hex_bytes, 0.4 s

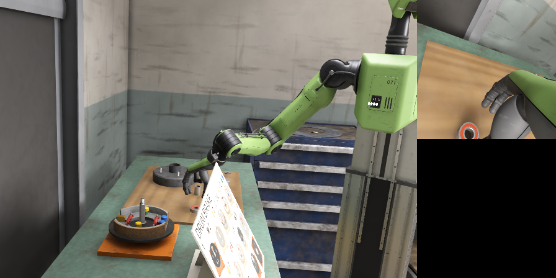R -12 484 1278, -1 100 0, -82 -1 58, 50, tips 15 15 124, 24 80 126, 6 79 125, -10 41 65. Base. Camera 1380, 1 22 97, 100 -6 0

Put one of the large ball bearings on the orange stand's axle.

7D87FA8638097FB7F079D8007E980080080080080680D801800800800800800800
